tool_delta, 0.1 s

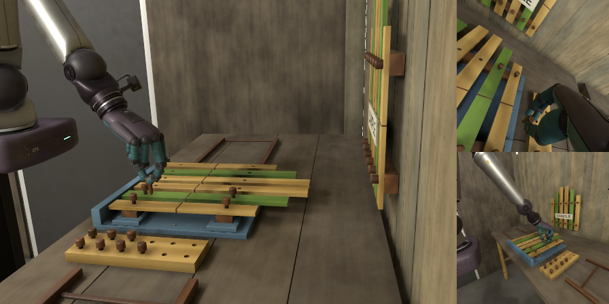R -168 246 775, 0 100 0, 88 0 -48, 8, tips 15 35 124, 23 58 125, 6 59 125, -10 43 56, -22 42 51. Base. Camera 362, -1 26 97, 100 5 0

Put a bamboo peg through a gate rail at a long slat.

R556460500500500484492t501511497i500495498m500495498r500500500l500500500
